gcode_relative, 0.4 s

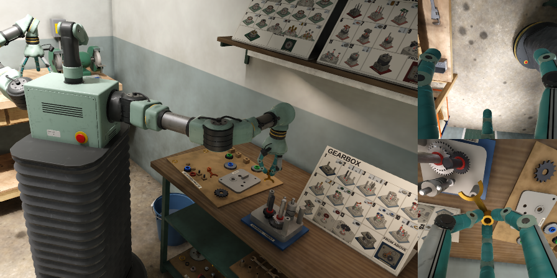R 80 -747 185, 0 1 -100, 85 52 1, 14, tips 0 -15 146, 13 7 146, -13 7 146. L 460 449 321, 0 0 -100, 0 -100 0, 142, tips 0 82 147, 71 -41 147, -71 -41 147. Base. Camera -1051 -624 842, 89 10 -44, 15 -98 9

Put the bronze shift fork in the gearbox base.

T1 G91 G1 X-50.7 Y-44.7 Z5.7 A-0.2 B0.2 C-7.9 S0.0
T1 M100 (index) 0.3 0.9 0.2
T2 G91 G1 X0.1 Y-0.3 Z0.0
